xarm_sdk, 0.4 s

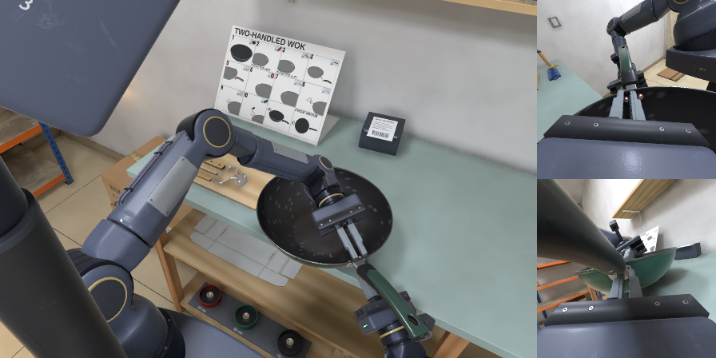R 441 -139 65, 59 76 28, 81 -57 -15, 7. L 456 -118 89, -61 -76 -22, -70 65 -30, 10. Base. Camera -65 -205 746, 64 38 -67, 52 -86 0
right.set_servo_cartesian([440.5, -138.6, 65.3, -29.2, -71.6, -97.3])
right.set_gripper_position(55)
left.set_servo_cartesian([455.9, -117.7, 89.4, -125.8, -68.4, 175.1])
left.set_gripper_position(78)
base.move(0.0, 0.0, 0.0)

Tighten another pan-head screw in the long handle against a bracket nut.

right.set_servo_cartesian([440.7, -137.2, 66.6, -28.8, -71.5, -97.6])
right.set_gripper_position(35)
left.set_servo_cartesian([457.1, -119.3, 88.5, -148.9, -75.1, 200.9])
left.set_gripper_position(194)
base.move(0.1, 0.1, 0.0)
